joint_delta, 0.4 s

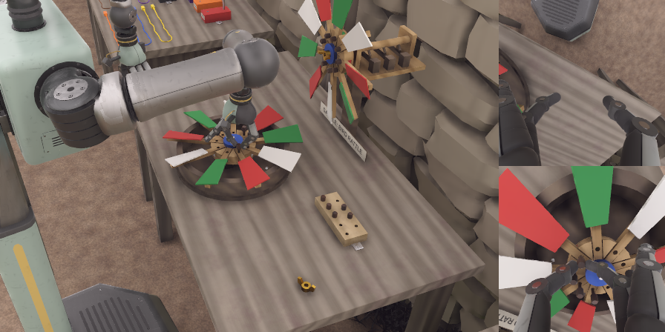R joints 101 18 -113 96 -67 9 41, 517 -59 108, -2 4 -100, -60 80 4, 8, tips 0 -14 144, 23 88 141, 0 12 146, -23 78 145. L joints 114 74 -119 135 -78 2 74, 362 322 142, 1 -6 -100, -24 97 -6, 65, tips 0 42 145, 23 -103 129, 0 -41 146, -23 -102 129. Torso joints 746. Base. Camera -103 -1148 1049, 40 66 -63, 86 -51 1

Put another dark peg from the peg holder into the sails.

R501500500501499500501502t500499500i500501500m500501500r500500500 L500500500500500500500501t500500500i500500500m500500500r500500500 B500500500
